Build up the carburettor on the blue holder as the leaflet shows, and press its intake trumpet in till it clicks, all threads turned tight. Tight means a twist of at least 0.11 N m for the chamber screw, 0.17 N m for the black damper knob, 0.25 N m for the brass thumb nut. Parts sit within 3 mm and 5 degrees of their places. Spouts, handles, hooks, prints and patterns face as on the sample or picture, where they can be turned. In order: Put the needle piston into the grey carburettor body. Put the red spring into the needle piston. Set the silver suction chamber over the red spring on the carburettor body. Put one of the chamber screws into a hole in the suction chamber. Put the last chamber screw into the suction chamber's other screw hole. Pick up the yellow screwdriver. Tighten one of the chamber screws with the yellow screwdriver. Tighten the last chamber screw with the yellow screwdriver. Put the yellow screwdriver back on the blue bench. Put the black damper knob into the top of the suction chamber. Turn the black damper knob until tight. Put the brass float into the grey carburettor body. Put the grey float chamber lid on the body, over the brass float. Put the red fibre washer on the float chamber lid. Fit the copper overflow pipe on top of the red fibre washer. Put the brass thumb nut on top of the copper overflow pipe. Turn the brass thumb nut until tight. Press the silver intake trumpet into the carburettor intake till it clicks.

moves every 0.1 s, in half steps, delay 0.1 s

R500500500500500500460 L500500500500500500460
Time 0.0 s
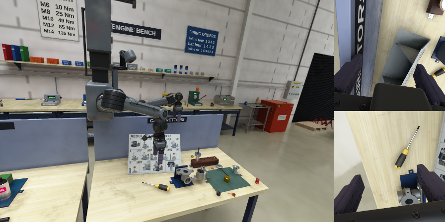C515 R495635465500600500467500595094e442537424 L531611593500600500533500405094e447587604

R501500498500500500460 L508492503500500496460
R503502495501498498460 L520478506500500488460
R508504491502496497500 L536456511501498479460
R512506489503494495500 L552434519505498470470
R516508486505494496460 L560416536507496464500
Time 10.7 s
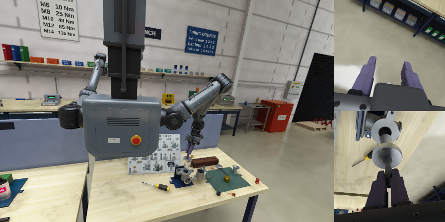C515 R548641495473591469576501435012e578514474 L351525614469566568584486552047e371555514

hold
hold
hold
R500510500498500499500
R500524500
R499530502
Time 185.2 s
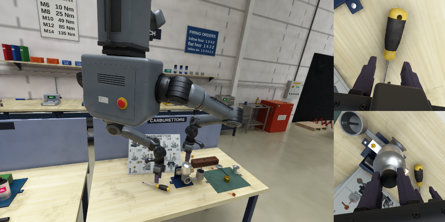C515 R549652496500600500448500414028e587550442 L499691485501600500470501405046e423596490

R499500502500618500500
R499500502500618500500e496514495
R499500502500618500500
R499500502500616500500
R499500502500616500500
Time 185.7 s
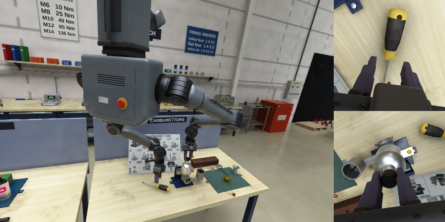C515 R549653496500600500402500520028e586555440 L499691485501600500470501405046e423596490

R499500502500590500500
R499500502500544500500
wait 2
R500500500500500500510
R500500500500500500508
hold
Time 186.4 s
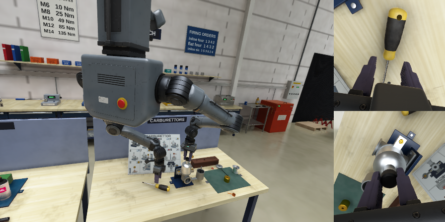C515 R549653496500600500413500549028e586557438 L499691485501600500470501405046e423596490

hold
hold
R500500500
R500500500500492500500e502492504
R500500500500456500500e505488508
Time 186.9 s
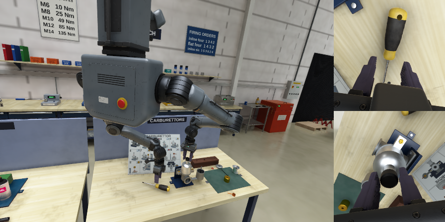C515 R549653496500600500412500548036e586556439 L499691485501600500470501405046e423596490

R502500501500418500500
R500500500499402502500
R500498500500398500500
R500500500500396500500
R500500500500396500500e504480512
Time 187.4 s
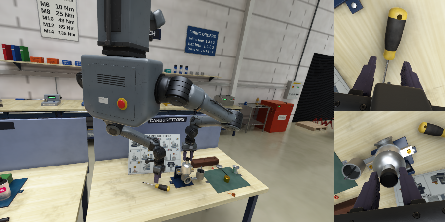C515 R549653496500600500408500460036e587553441 L499691485501600500470501405046e423596490

R500500500500398500500
R502500501500398500464
R500500500500398500500
R500500500500404500500
R500500500500440500500
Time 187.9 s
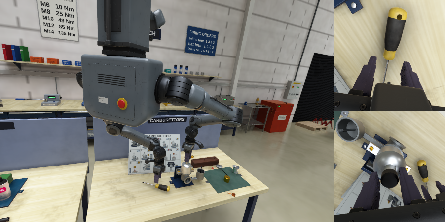C515 R549653496500600500472500404029e588549443 L499691485501600500470501405046e423596490

R500500500500486500500
R500500500500534500500
R500500500500570500500e499504497
R500500500500586500500
R500500500500588500500
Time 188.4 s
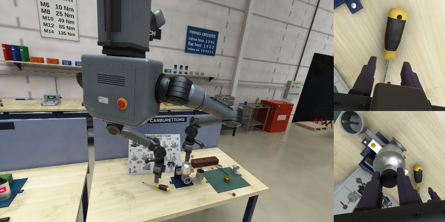C515 R549653496500600500455500411028e587550443 L499691485501600500470501405046e423596490

R500500500500586500500
R500500500500580500500
R500500500500550500500
R500500500500518500500
hold
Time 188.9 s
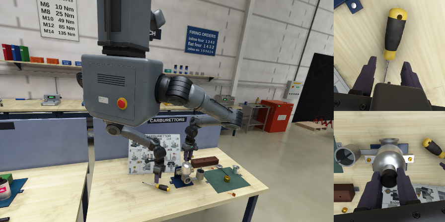C515 R549653496500600500411500455028e587553441 L499691485501600500470501405046e423596490

hold
R500500500500504500513
hold
hold
hold
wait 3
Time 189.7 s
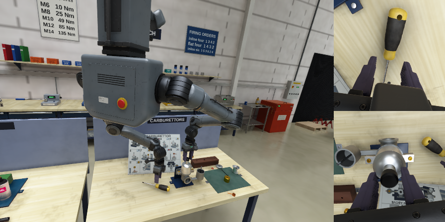C515 R549653496500600500410500456041e587553441 L499691485501600500470501405046e423596490

R500500500500500500500
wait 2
R500490500 L514486516504502498500
R500478500 L530470534507502493500
R502468501 L543458547509502489500
R500466500 L541460548510504492500
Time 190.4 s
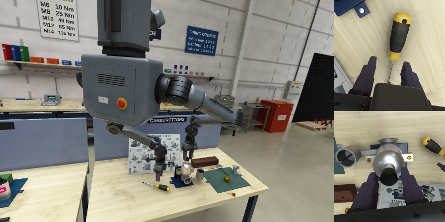C515 R549649496500600500410500456041e588551441 L504686490505600504469505405046e424594493

R500478500 L527474529506502494500
Le494506491
R499498497500500500521 L504496505501500498500e487512480
R506488494 L528472535507502493500e497502498
R515474491 L557440567515506488500
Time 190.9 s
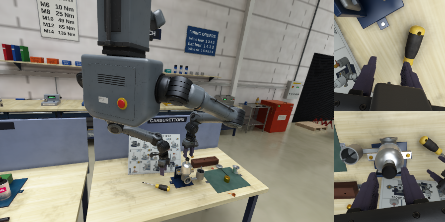C515 R549645495500600500410500456041e589549440 L509681496509599508468510406046e424595493

R527472480 L567422577517506485500
R538478467 L566414571518506483500
R546484458e521468452 L564412567517506485500
R551488457500498500500 L564410570517506485500
R555490455 L563404564520508484500
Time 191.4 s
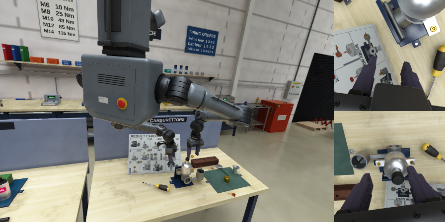C515 R559639488500600500410500456062e594542428 L527658516524594523466530411046e429587503

R554490454 L557400556520508484500
R555490452 L555398555519508486500
R554492454500498500500 L555394555519508486500
R554492454 L551390547520506484500
R554492454 L546386539520508484500
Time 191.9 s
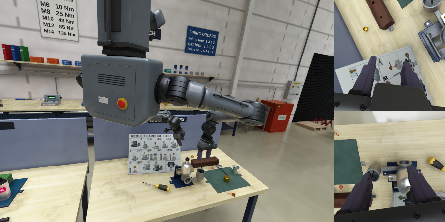C515 R574636474500600500411500454062e596535411 L543630532540584536465551421046e435578513

R556490453 L546386536520508487500
R556490453 L544384535521508485500
R555492455 L542380527521508485500
R554492454500498500500 L536378521520508487500
R554490454 L535376516521508485500
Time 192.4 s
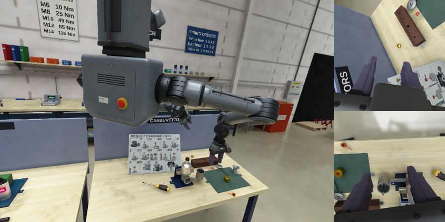C515 R589634461500600500411500454062e595527397 L555597541554569548468569436046e439566521

R554490454 L532376513521508485500e514446530
R555492455 L528374508521508485500
R556492453 L526370500523510486500
R554490454 L522374492522510488500
R554490454500498500500 L521372490523508486500
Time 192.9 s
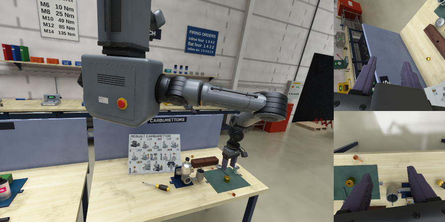C515 R604631448500600500411500453062e593521387 L564562542567550555474585454046e443552528

R555492455 L517372485523508486500
R555492455 L512374477523510486500
R555492452 L507374471525510487500
R555490452 L504374467525510487500
R555490455 L504376460525510487500
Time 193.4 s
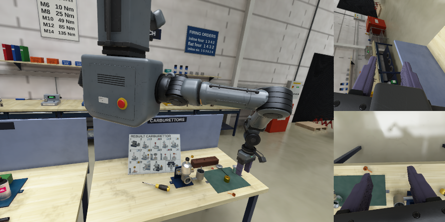C515 R619629435500600500412500453062e590516381 L567526536577528558482596477046e446537532

R555492455500498500500 L500378455525508487500e508434505
R554492454 L495382449525508487500e506432506
R554492454 L490384441525510487500
R554492454 L488388438526510488500
R554490454e500506496 L486388434526510488500
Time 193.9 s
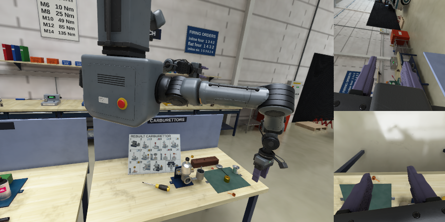C515 R635626421500600500412500452062e590515380 L565490520584503554494600504046e447519533

R554490454 L481394426528510487500
R554492456 L477400418528510487500
R549494458498498499500 L473408416528510490500
R542494465 L471412415528510490500
R533496471 L473426421524508489500
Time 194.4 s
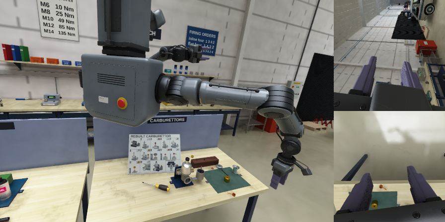C515 R648624409500600500413500451062e591517382 L559465500588482544506596528046e447502531

R526496479 L476440430520508491500
R522496484 L479454444516506494500
R519498486 L485464457513504494500
R508498491 L492482476
hold
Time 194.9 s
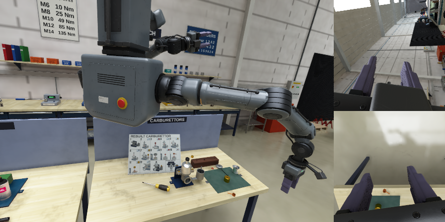C515 R654623404500600500413500451062e592518384 L553451484588469535514589542046e447493528

R500500500 L500500500
hold
hold
Le502512501
Le508526503
Le512536503
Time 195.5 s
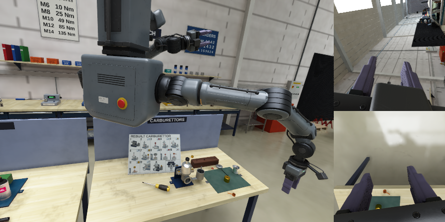C515 R654623404500600500413500451062e592519384 L553451484588469535514590542046e448496528

Le508528503
hold
hold
hold
B505504500
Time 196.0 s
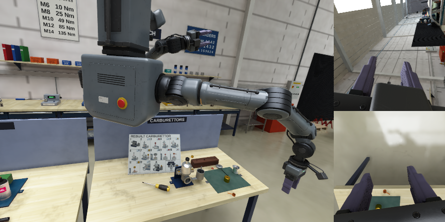C515 R654623404500600500413500451062e592518384 L553451484588469535514589542046e449499528

B514513500
B525522500
B534530500
B540535500
B542538500
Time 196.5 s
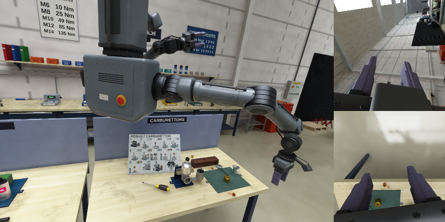C515 R648623422500600500413500451062e585518402 L547451502588469535515590542046e443499546

B540536500
B535531500
B527523500
B516514500
L501500498500500500500 B505505503
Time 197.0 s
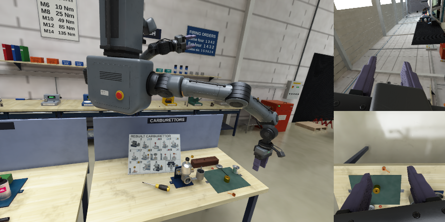C515 R640623445500600500413500451062e578518424 L539451525588469535514589542046e435499568

B499500512
B499499528
B500499544
B500500556
B500500563
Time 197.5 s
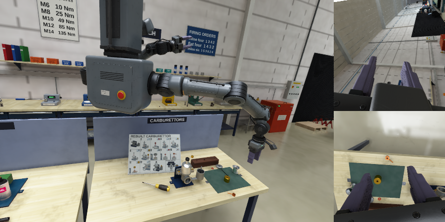C515 R642623469500600500420500440062e582518441 L532451536583469546509589544046e423499567

B500500565
B500500561
B500501551
B501501537
B501500521
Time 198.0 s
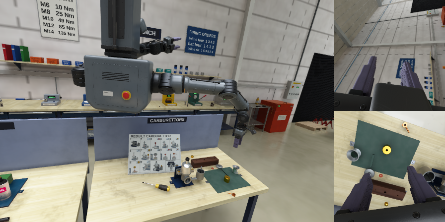C515 R637623514500600500434500424062e585518472 L515451555571469563499589545046e403499562

hold
hold
hold
hold
hold
R500502500 L500502500
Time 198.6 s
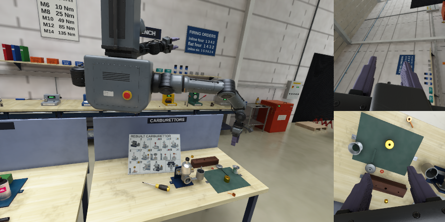C515 R637623514500600500435500424062e585518474 L515451555571469563499589545046e402499561

R500508500e500508500 L500508500e500508500
R500518500e500518500 L500518500e500518500
R500526500e500528500 L500526500e500528500
R500534500e500534500 L500534500e500534500
R500544500e501540503 L500544500e497538501
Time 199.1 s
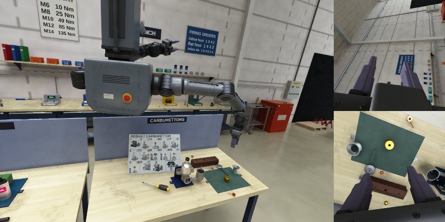C515 R637629514500600500435500424062e585524474 L515457555571469563499589545046e402505561

R500548500e500542504 L500548500e494536501
R499542502e501538503 L500542500e497534501
R500534500e500534500 L500534500e500534500
R501530498e501532498 L500532500e500534500
R502532501e500532500 L500532500e500534500
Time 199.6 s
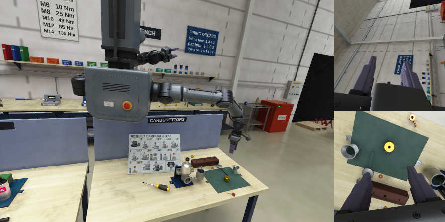C515 R637641514500600500435500424062e585535475 L515469555571469563499589545046e401514561

R500534500e500534500 L500534500e500534500
R500534500e500534500 L499534502e500534500
R500534500e500534500 L500536500e500536500
R498536499e500536500 L500534500e500536500
R500532500e500534500 L500532500e500534500
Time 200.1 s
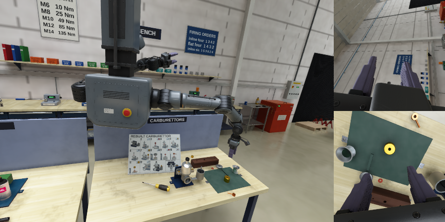C515 R637650514500600500435500424062e585544475 L515478555571469563499589545046e401524562

R500530500e500532500 L500530500e501532498
R500536500e500534500 L500536500e500534500
R500536500e500536500 L500536500e500536500
R500534500e500536500 L500534500e500536500
R502532501e500534500 L500532500e500534500
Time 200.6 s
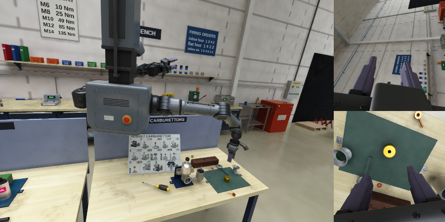C515 R637660514500600500435500424062e585554475 L515487555571469563499589545046e401534561

R500534500e500534500 L500536500e500532500
R500534500e500534500 L500534500e500534500
R500534500e500534500 L500532500e500534500
R500532500e500532500 L500532500e500534500
R500530500e501532498 L500532500e501534498
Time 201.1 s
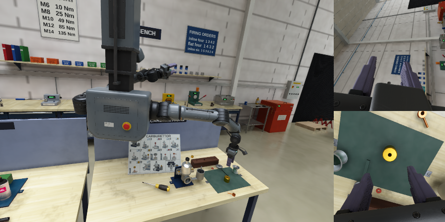C515 R637670515500600500435500424062e585563475 L515498555571469563499589545046e401543561

R500538500e500538500 L500538500e501538498
R500544500e500544500 L500542500e500544500
R500542500e500542500 L500542500e500544500
R500538500e499540497 L500538500e502542501
R501532498e499536497 L500532500e503538499
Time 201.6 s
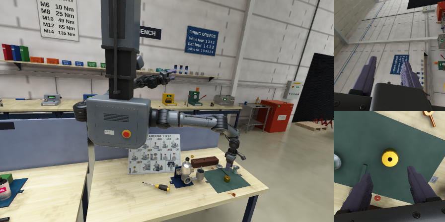C515 R637680514500600500435500424062e585574474 L515508555571469563499589545046e401554561

R499524502e500530496 L500524500e506536499
R498514499e499520497 L500514500e506524499
R500504500
hold
hold
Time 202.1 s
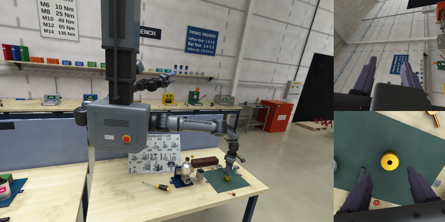C515 R637683514500600500435500424062e585579474 L515511555571469563499589545046e402559561

hold
R500502500
R500506500
R502518497
R503530495
R502534497
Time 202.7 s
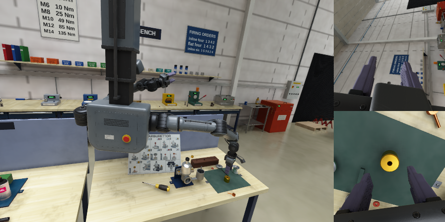C515 R637686514500600500435500424062e585580475 L515511555571469563499589545046e402559561

R502530497
R501516498
hold
R502500501
hold
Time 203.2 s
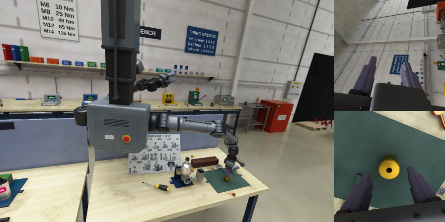C515 R638691513500600500435500424062e585582477 L515511555571469563499589545046e402559561

hold
R500512500
R500526500
R498532499
R498530499502502501477
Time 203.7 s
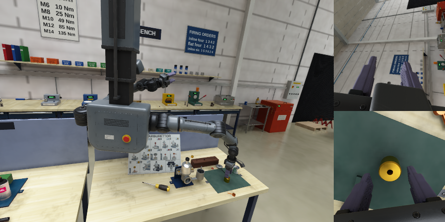C515 R638694514500600500435500424062e585584479 L515511555571469563499589545046e402559561

R501520498
R500510500500500500500
hold
hold
hold
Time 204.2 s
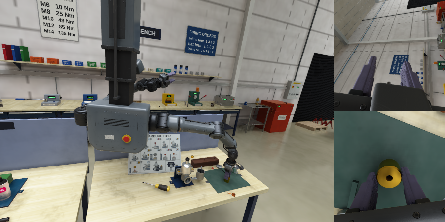C515 R638698513500600500434500425043e585585480 L515511555571469563499589545046e402559561

R500488500
R498472499500498500500
R489448498500494500500
R473426497500490500500
R449408494500482500500
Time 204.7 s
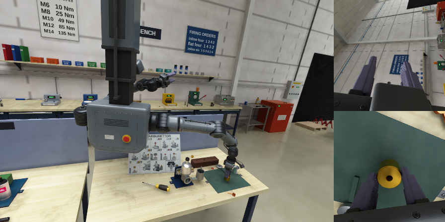C515 R635687513500600500437500422043e585578473 L515511555571469563499589545046e402559561

R430402491499472502500
R415404488501466503500e481442419
R405412489501464503500e476450423
R394424487499460502500e473454431
R390434486499456502500e472460439
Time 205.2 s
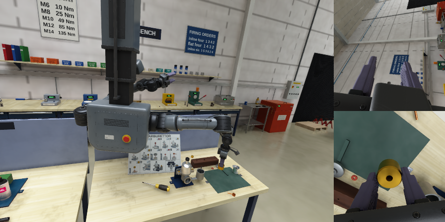C515 R614664511501600501461501408043e579562451 L515511555571469563499589545046e402559561

R385450486499456502500e473466447
R388468485499456502500e476478456
R402494487499462502500e484486473
R423516491501470503500e492494490
R448530495501480503500e500502500
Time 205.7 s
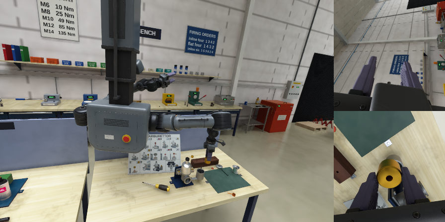C515 R585655507501600500499500400043e573556441 L515511555571469563499589545046e402559561

R472534496499490502500
R489522498500496500500
R497508501
hold
hold
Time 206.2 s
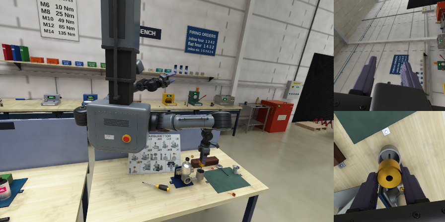C515 R580661507500600500507500400043e574557442 L515511555571469563499589545046e402559561

R500504500
R500510500
R500514500
R500518500
R498528499
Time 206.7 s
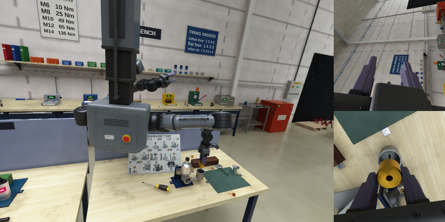C515 R580664507500600500507500400043e575558443 L515511555571469563499589545046e402559561

R500540500
R500552500
R500560500
R500556500
R500544500
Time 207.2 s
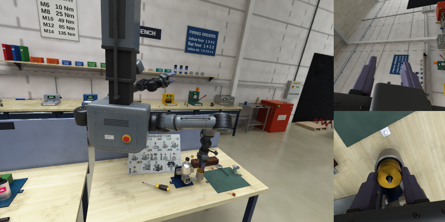C515 R580678507500600500506500400043e578562449 L515511555571469563499589545046e402559561

R500526500
R501510498
R500502500
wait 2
R500500500500500500513
hold
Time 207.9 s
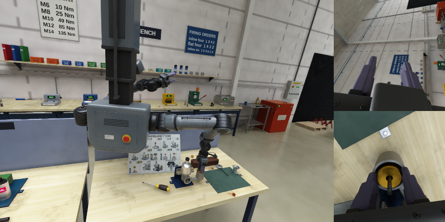C515 R580682507500600500506500400043e579563451 L515511555571469563499589545046e402559561

hold
hold
hold
hold
hold
